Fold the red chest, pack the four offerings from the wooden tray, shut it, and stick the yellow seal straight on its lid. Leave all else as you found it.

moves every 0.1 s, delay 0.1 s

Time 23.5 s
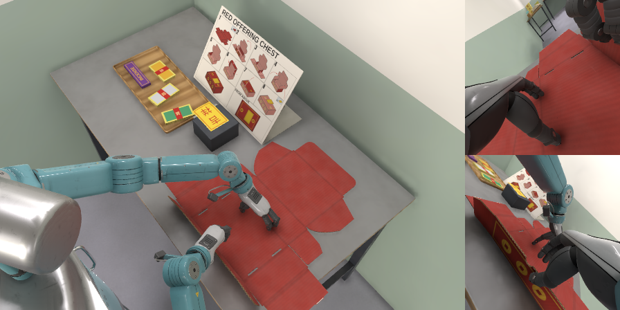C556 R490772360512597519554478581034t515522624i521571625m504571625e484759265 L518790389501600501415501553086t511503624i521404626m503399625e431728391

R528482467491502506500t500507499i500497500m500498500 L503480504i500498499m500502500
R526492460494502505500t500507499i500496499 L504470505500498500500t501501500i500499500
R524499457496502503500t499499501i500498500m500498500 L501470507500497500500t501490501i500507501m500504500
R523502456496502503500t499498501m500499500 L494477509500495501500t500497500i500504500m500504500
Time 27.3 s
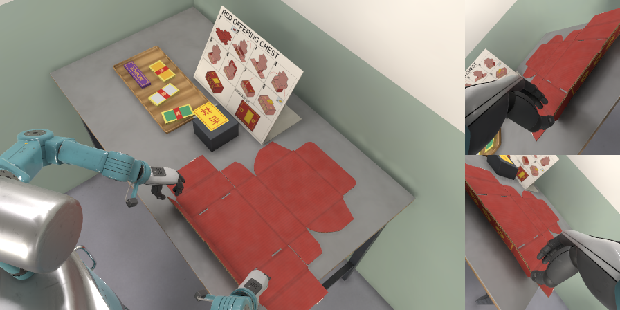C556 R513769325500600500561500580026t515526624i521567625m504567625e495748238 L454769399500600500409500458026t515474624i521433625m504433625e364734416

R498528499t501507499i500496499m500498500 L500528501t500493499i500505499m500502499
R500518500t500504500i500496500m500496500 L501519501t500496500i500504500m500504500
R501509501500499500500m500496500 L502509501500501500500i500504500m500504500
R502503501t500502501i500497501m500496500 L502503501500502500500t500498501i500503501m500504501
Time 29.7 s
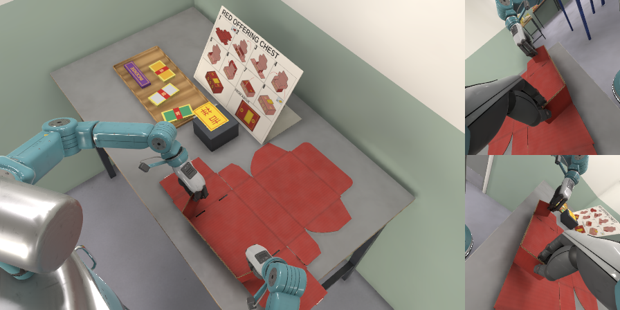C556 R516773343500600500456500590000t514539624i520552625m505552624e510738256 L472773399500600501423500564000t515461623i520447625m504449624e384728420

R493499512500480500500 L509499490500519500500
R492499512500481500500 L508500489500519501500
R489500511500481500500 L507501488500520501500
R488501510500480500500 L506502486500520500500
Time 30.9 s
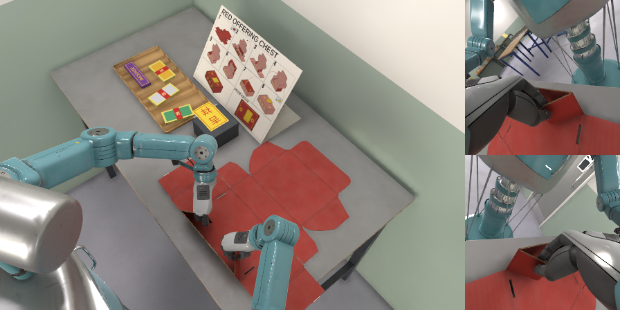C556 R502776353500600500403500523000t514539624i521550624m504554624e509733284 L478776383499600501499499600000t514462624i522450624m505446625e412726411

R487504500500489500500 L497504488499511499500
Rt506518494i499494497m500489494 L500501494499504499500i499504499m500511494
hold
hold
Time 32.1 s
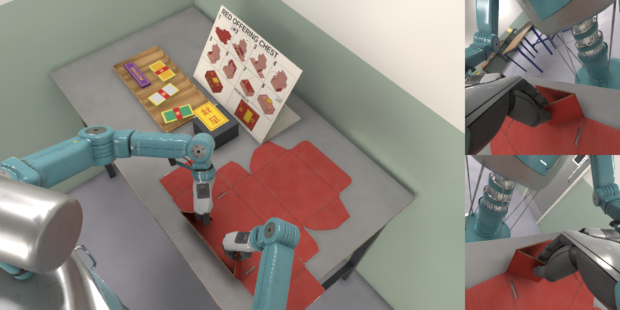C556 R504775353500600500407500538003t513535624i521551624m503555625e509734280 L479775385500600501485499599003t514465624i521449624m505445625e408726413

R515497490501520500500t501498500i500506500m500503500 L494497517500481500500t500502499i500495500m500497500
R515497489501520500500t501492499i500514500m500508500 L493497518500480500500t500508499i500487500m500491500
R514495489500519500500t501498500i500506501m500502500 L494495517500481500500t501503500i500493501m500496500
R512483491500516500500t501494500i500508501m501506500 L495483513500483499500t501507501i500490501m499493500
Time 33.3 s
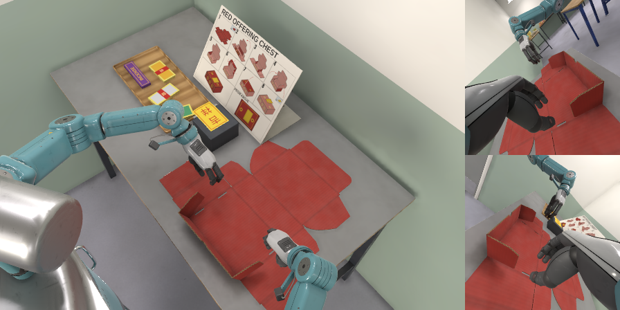C556 R531763351496599516458484589032t515523624i521570625m504571625e513733263 L483763411514599493423515562031t515476625i521430625m504430625e390725421

R538510510511516503500t500497500i500502500m500502500 L520510535494484490500
R538510510511516503500 L520510534494484490500t500502500i500498500m500498500
R538511509511516503500t500498500i500502500m500502500 L519511533495484490500t500502500i500498500m500498500
R535517508512515503500 L517517531495485489500
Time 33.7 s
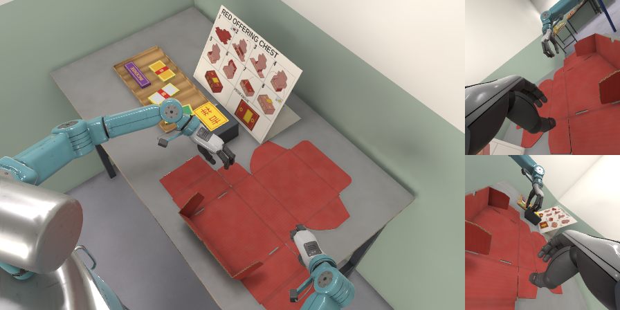C556 R547767356496595532481468593037t515521624i521573625m504573625e511736265 L491767426530595489414532540037t515479624i521427625m504427625e391729419

R531523507512513502500 L515523528494487488500
R520532503512508501500 L508532519495491489500
R508536500510504500500 L502536509497496490500
R501526499506501500500 L498526502499499494500
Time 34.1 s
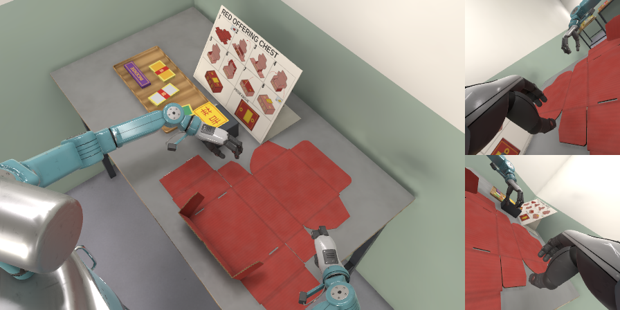C556 R560776359499588548498452588039t515520624i521574625m504574625e508738272 L498776438547588488415548521040t515480624i521426625m504426625e397735413

hold
hold
hold
hold
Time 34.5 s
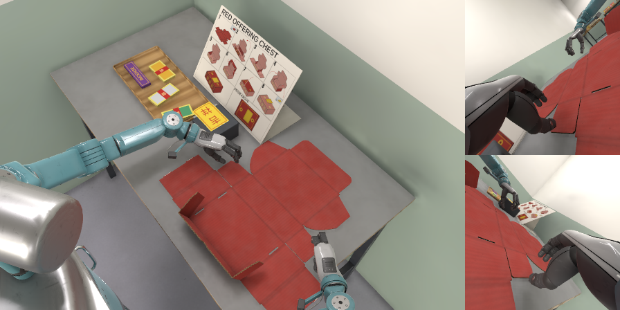C556 R560782359499585553499447585039t515520624i521574625m504574625e507740275 L497782438551585488418553520040t515480624i521426625m504426625e400738410

R496502503 L494502501500499500500
R493505505500499500500 L488504502500498500500
R495507503 L490507501
R500508500500499500500 L497508499
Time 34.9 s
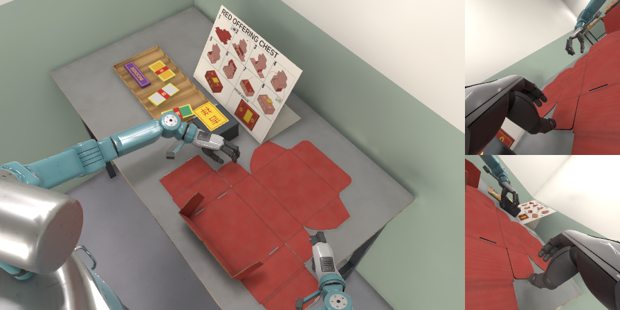C556 R559783360499585553499447585039t515520624i521574625m504574625e506740275 L495783438551585489417553519040t515480624i521426625m504426625e396739410

R503509497 L501510498
R502509497 L502509498
R499506500 L505506495
R498502503 L507502492
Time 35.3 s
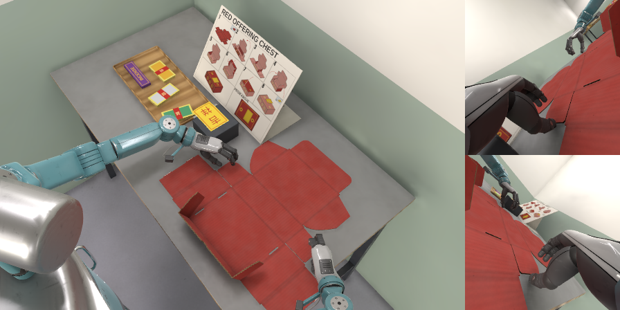C556 R559787359499585553498447585039t515520624i521574625m504574625e506739278 L494787438552585489417553519040t515480624i521426625m504426625e397740408

R496502505t500498500 L508501490
R496501505 L508501490499500499500t501501500
R496499503503500500500 L505498493499500496500
R498496500507500500500t503500501 L501496495498500493500t504498500
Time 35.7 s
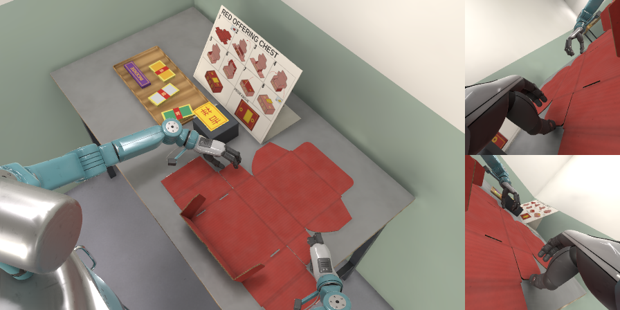C556 R558787361499585553498447585040t513519624i521574625m504574625e506739278 L497787435552585489417553519042t512483624i521426625m504426625e398741407

R498492499510500500500 L499492497497500491500t506496500
R498488499511500500500t505503500 L499488497497500490500t506494500
R496485502t505506500 L501484496498500493500t506493500e493502500
R495482506501499501500t506507500 L505482494499500498500t507492500e492498505
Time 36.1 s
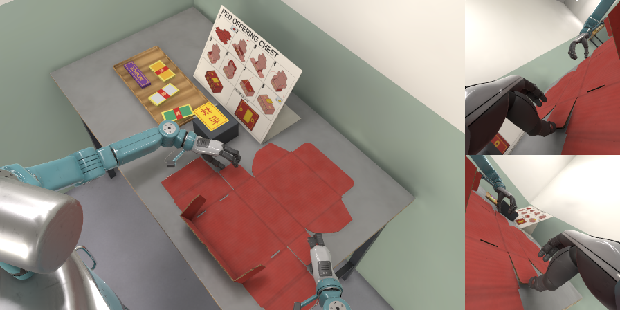C556 R558784360500578562498438578045t512514625i521574625m504574625e504742276 L497784434561579487423562517045t512485624i521426625m504426625e396743406

R493480511495499501500t507509499 L509479491500500505500t507491499
R491481515490500501500t508511499 L513480488501500510500t508489499
R489483519486500501500t508512499 L516482485502501514500
R488486521484500501500t509513499e512485503 L517486484503501516500t509489499
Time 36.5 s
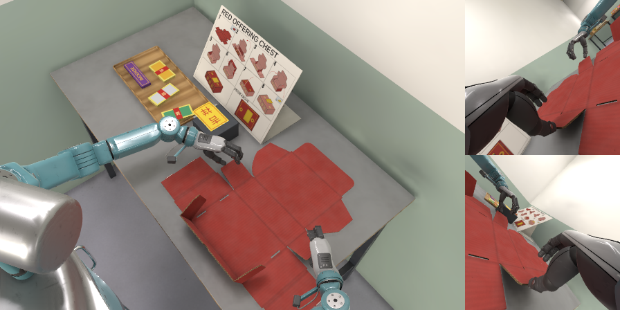C556 R556776363500582557497443582046t512513624i521574625m504574625e505742273 L499776432556582489420557518044t512485624i521426625m504426625e393740410

R493490515486500501500t509513499 L512490490503500514500t509489499
R500495505490500501500t509513499 L504495500502499510500
R507502492 L494502511
R513508483501500500500t502503500 L486507518499500500500t502499500
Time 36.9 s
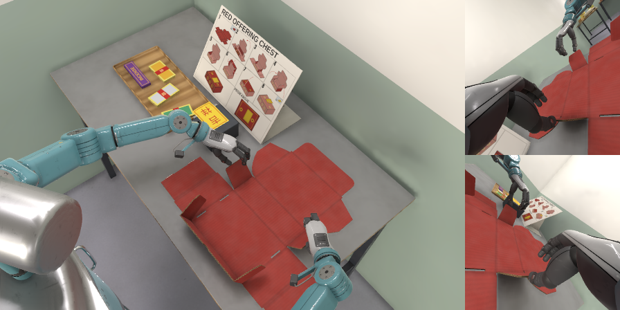C556 R554771367499592538497462592036t519524624i521574625m504574625e510736274 L503771429538592492410539520035t519475624i521426625m504426625e397731415

R514521480504501500500t496495501 L483520518499500497500t496505501
R511531484505501500500t495492501 L487530515499500495500t494507501
R504535494504500500500t495493500 L496535506499500495500
R497531504504500500500t497496500 L504531496499500496500
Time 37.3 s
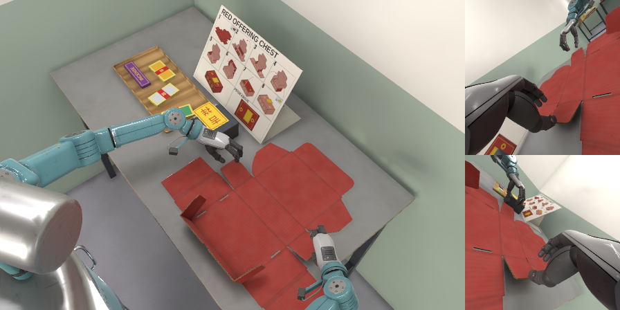C556 R559779360499591542498458591036t518523624i521574625m504574625e509737274 L497778436541591491411542520037t518477624i521426625m504426625e395734414

R491516513502500500500 L510517488
R488500518 L514500484
R488482519498500500500 L516482483501499502500
R486473519496501500500 L516472482501499504500e499487511
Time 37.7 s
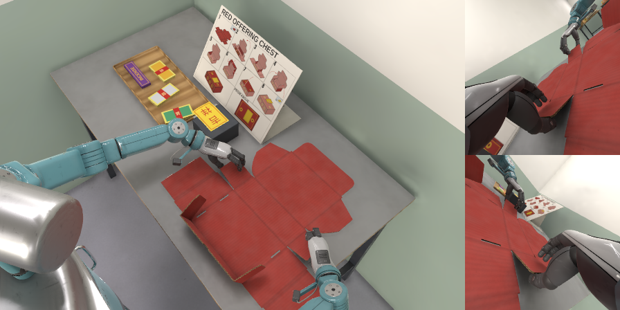C556 R557786364499589545498455589040t515519624i521574625m504574625e506738279 L500786432544589490413545519040t515480624i521426625m504426625e400738409

R484472523492503500500 L519473479501497507500
R481479528489505500500 L523479475502496511500
R478489533489507501500 L526489472502493512500
R477498534490510501500t501501500 L527498471501490511500
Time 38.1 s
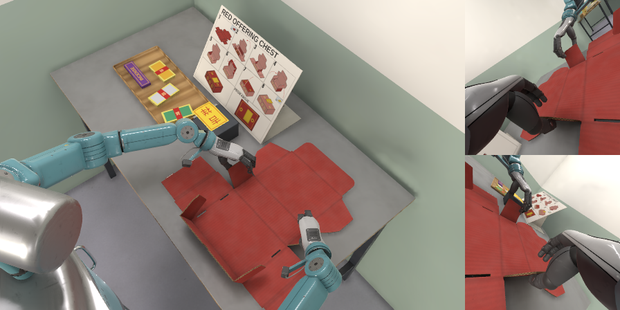C556 R550776373501594535501465594041t514518624i521574625m504574625e507737279 L508776424535594494408535517041t515482624i521426625m504426625e402731413

R479508531491512501500 L526508472501488509500
R482515528492512501500t501502500 L523515476501487508500
R486521521494511501500t502502500 L518520482500489506500t501498500
R491520515496509501500 L512521488500491505500
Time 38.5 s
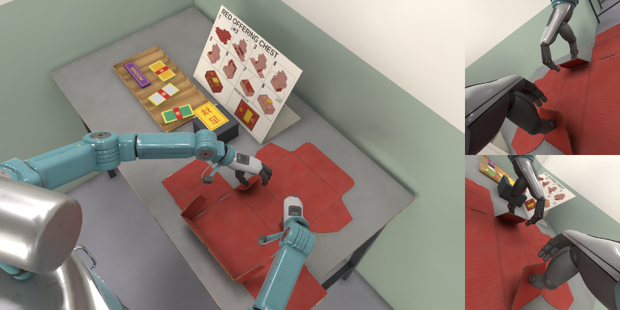C556 R541779386504598521516479596041t514518624i521574625m504574625e504736289 L519778413521598500402521503041t514482624i521426625m504426625e414728408

R495514507498505501500t502502500 L506514493500494502500
R499505502499502500500 L502506497t501499500
R500501500 L500502500500500500500
hold
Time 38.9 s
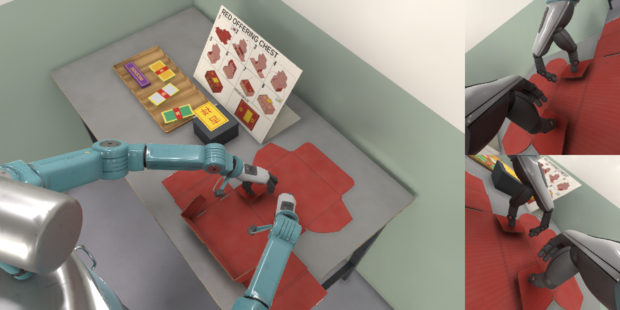C556 R538784389505599517525483595039t516520624i521574625m504574625e501736294 L522784410518598501402518494040t515480624i521426625m504426625e419729403

hold
hold
R502480492502496500500t499500500e511498485 L492480504500504498500
R504462482504493500500 L484461508500507496500
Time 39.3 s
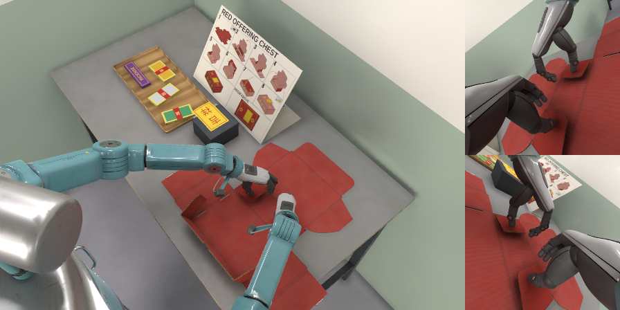C556 R538784389505599517524483595039t516520624i521574625m504574625e501736294 L522784409517598501402517495040t515480624i521426625m504426625e419729403

R506459469506491499500t499499500 L472458514500508494500
R508468460507492499500 L463467517499508493500t500501500
R510477453507493499500 L455477521499508493500e448494529
R511484449507493500500 L453483522499507493500
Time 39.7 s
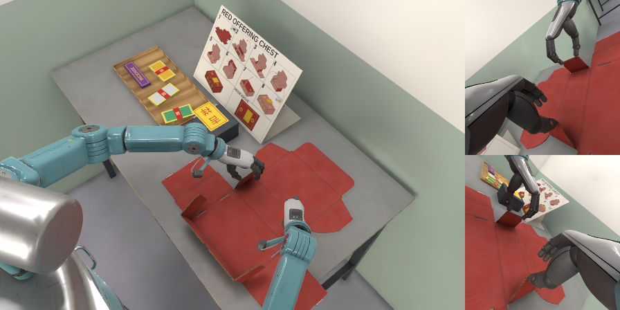C556 R541768376504597526513474596039t515520624i521574625m504574625e508736279 L509768415526596499404526506040t515480624i521426625m504426625e405727415

R511492447507494500500 L451492523499505493500
R512499446507496500500 L451500524498504493500
R512505447507497500500 L450505525498503494500
R513508447506497500500 L451507524499503494500
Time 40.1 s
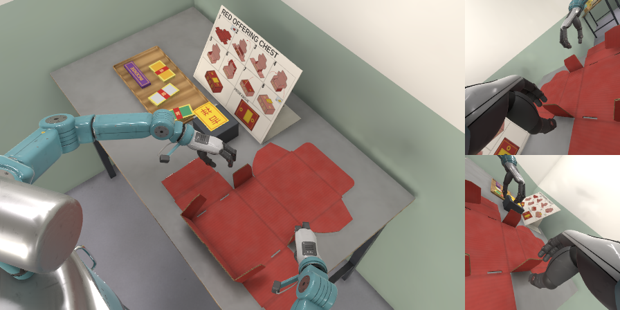C556 R546765354502593536506464593039t515520624i521574625m504574625e509738257 L489765424536593495408536512040t515481624i521426625m504426625e382726422

R512509447506497500500 L452508523499503494500
R512510449506498500500 L453510523499503494500
R511516454506498500500 L458516521499502493500
R509523462506498500500 L466523518499502493500
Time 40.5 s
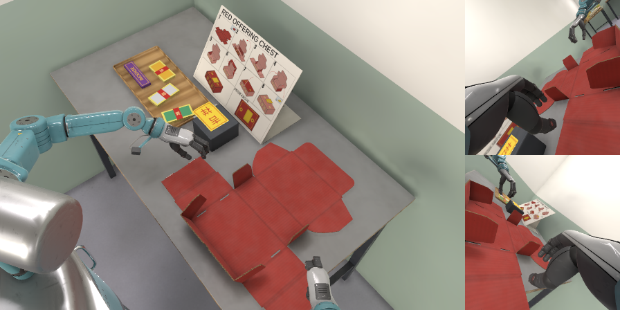C556 R552769333501590545502455589039t515520624i521574625m504574625e505739240 L469769434544590493412545515040t515481624i521426625m504426625e362726421

R506532476506499500500 L478532512498501494500
R503535489506500499500 L489535506498501494500
R501524497 L497524502
R500509499501500500500 L500509500
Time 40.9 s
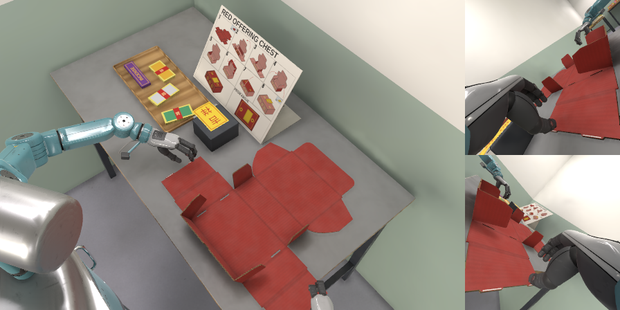C556 R554781324501585553501447585040t515520624i521574625m504574625e499744238 L461781438552585490417553515040t515481624i521426625m504426625e357735414

hold
hold
hold
hold
hold
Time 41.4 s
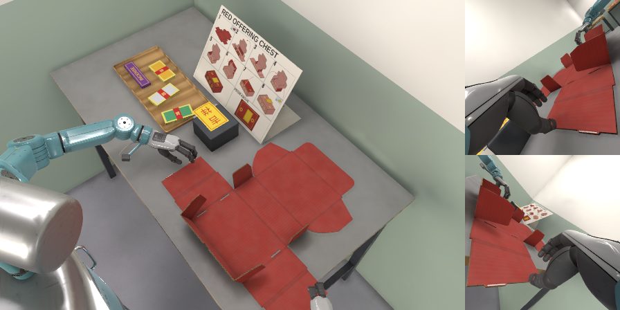C556 R554782324501585553501447585040t515520624i521574625m504574625e499745239 L461782438552585490417553515040t515481624i521426625m504426625e358737413

L500500501
hold
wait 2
R500504501 L501503500
R499507502 L501507499
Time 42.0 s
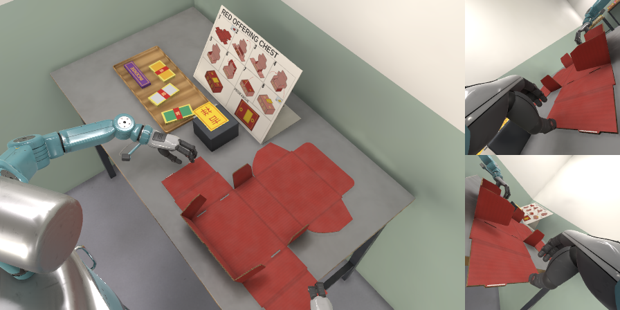C556 R554782324501585553501447585040t515520624i521574625m504574625e499745239 L461782438552585490417553515040t515481624i521426625m504426625e358737413

R498508502 L501508499
R498508501 L501508500e502502499
R499509501 L501508500e503502499
R498508502 L501508499501500500500e503503498
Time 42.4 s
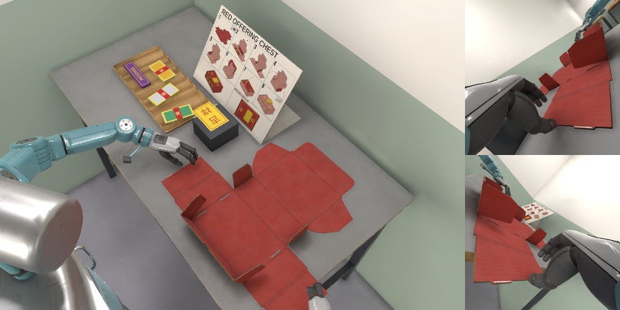C556 R553786325501585553501447585040t515520624i521574625m504574625e498746241 L462786438552585490416553515040t515481624i521426625m504426625e360738412

R495505506 L504505495e503503498
R492502509501500500500 L507502491500500499500e502502498
R493498507504500500500 L505498492499500497500
R496495503507500500500t504504500 L502497495498500494500t503497500
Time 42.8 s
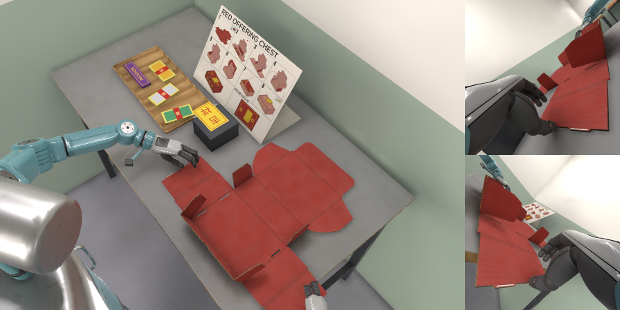C556 R552787327501584554501446584045t510514624i521574625m504574625e497747242 L463786436553585491417553516044t511485624i521426625m504426625e361739412

R498492499509500500500t506507500 L499494497497500490500t505494500
R498490498511500500500t508509500 L498492498497500489500t506492500
R497488501509500501500t509510499 L500488496498501492500t507491500
R496486504t509511499 L502485495t508489499
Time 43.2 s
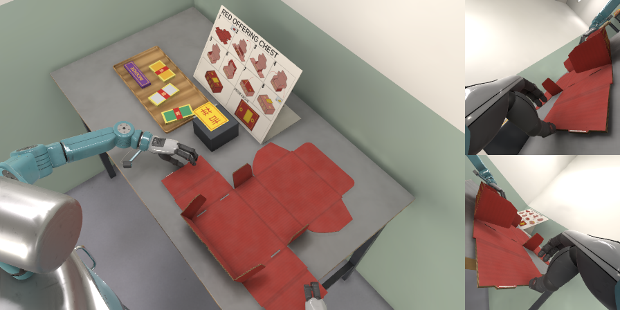C556 R551784326502577563501437577046t510513624i521574625m504574625e494749242 L463784436562578489424563515046t510487624i521426625m504426625e359742409

R494483508499499501500t510513499 L506483492499500501500t509488499
R492482511494499501500t511514499 L510482489500500505500t510486499
R491482516490500501500t512514499e513485489 L514482486501501510500t511486499
R490485519487500502500t512514499 L516485484501501514500t512485499
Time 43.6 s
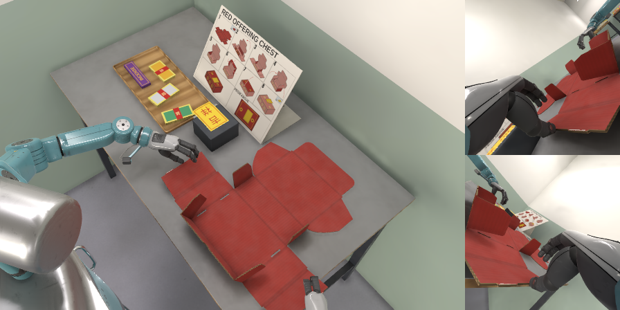C556 R550776328502581559500441581044t511515624i521574625m504574625e496748239 L464776434558581491421559516046t510486624i521426625m504426625e357738411

R489489520485500502500t513515498 L517489484501500515500t513484498
R489492521484500502500 L517492483501500516500t514484498
R488495521484500502500 L518495482501500516500t513484498
R489498520485500502500 L517498483501500515500t512487498e524483512
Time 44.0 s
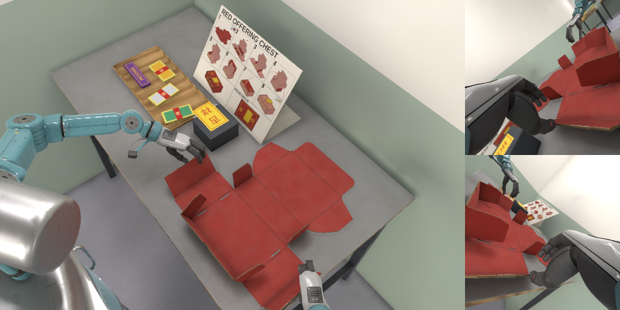C556 R546771334502592539501461592033t518526623i521574625m504574625e504739237 L469770430538592494409538518037t515478624i521426625m504426625e361725421

R493500513490500502500t505502501 L512502488501500509500t508493499
R497501506496500501500t502497502 Lt503500501
R499502501t499495502 Lt500505502
Rt498493502 Lt498508502
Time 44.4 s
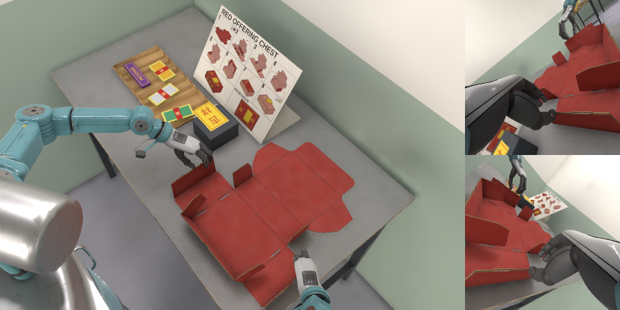C556 R544770338501596527501473596030t522529623i521574625m504574625e509735242 L473769426528596495406528518027t524467622i521426625m504426625e367720425

Rt498492501 Lt496510502
Rt497492501 Lt495511502
R501499498499500500500t498492501 L498501502500500502500t494511502
R505489494497500500500t499493501 L495492507501500503500t496510502
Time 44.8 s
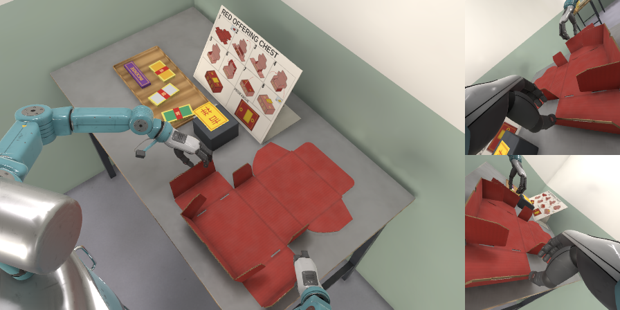C556 R544769338501596527501473596037t516522624i521574625m504574625e509735242 L473769426528596495406528518035t518476624i521426625m504426625e367720425

R502481498495498500500t500492500i500503500m500503500 L499485508503503503500t498507501
R489482512493494500500 L511485503506509502500t499501500
R477488525492491499500i500504500m500504500 L523492497508514502500t499497499i500501500m500501500
R474492531491491499500t499499500i500504500m500504500 L529496494509516502500
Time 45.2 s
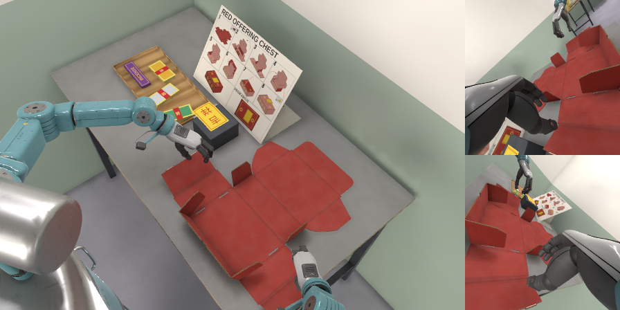C556 R542763340500598519495481598048t516513625i521577625m504577625e512732244 L475764428523597499407523528043t515483625i521426625m504426625e370718426

R472492531491491499500t499498500i500505500m500505500 L530497492510516502500t500496500
R471492530492490499500i500504500m500504500 L529498492510516501500t500493499i500503499m500502499
R471494531493490499500t500497500i500504500m500504500 L529498492510516501500t500499500i500501500m500501500
R470498533494490500500t500496500i500504500m500504500 L529498492509516501500
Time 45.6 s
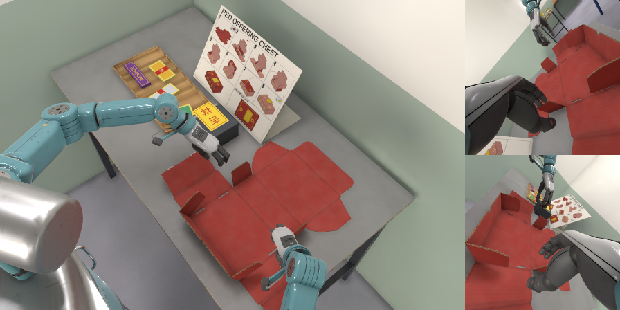C556 R530760352500600507481493598055t515511625i521582625m504582625e515731258 L487763426521597507416515552034t515477624i521428625m504427625e386718425

R467502535495489500500t500496500i500504500m500504500 L529498492509515501500t500501500
R465506536496488500500t500495500i500505500m500505500 L528499492510515501500t500495500i500502500m500501500
R463510537498488499500 L526503493509514501500t500499500i500501500
R463514538500488499500t500495500i500505500m500505500 L521513494507512501500t500501500
